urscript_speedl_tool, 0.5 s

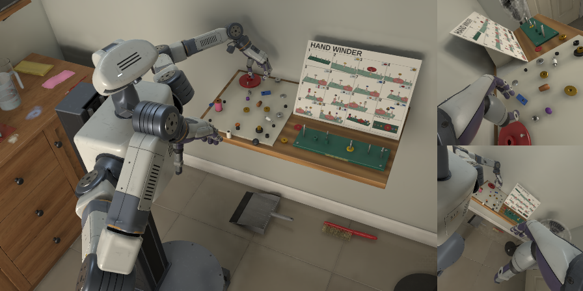R -128 728 722, -1 100 0, 53 0 85, 96, tips 15 -12 123, 21 106 124, 4 106 125, -13 107 122, -28 104 102. L 72 1092 1523, 0 100 -5, -95 2 31, 34, tips 15 -22 124, 23 -71 126, 6 -71 125, -10 -40 66, -21 -39 59. Base. Camera 1186, -6 70 71, 100 9 0

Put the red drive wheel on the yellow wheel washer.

speedl(in_tool([0.000, 0.000, 0.000, 0.00, 0.00, 0.00]), a=5) # right
rq_move(0) # right
set_thumb([0.000, 0.000, 0.000]) # right
set_index([0.000, 0.000, 0.000]) # right
set_middle([0.000, 0.000, 0.000]) # right
set_ring([0.000, 0.000, 0.000]) # right
set_little([0.000, 0.000, 0.000]) # right
speedl(in_tool([-0.110, 0.102, 0.054, -0.02, -0.06, 0.27]), a=5) # left
rq_move(164) # left
set_thumb([0.000, 0.000, 0.000]) # left
set_index([0.000, 0.000, 0.000]) # left
set_middle([0.000, 0.000, 0.000]) # left
set_ring([0.000, 0.000, 0.000]) # left
set_little([0.000, 0.000, 0.000]) # left
set_base([0.000, 0.000, 0.000])
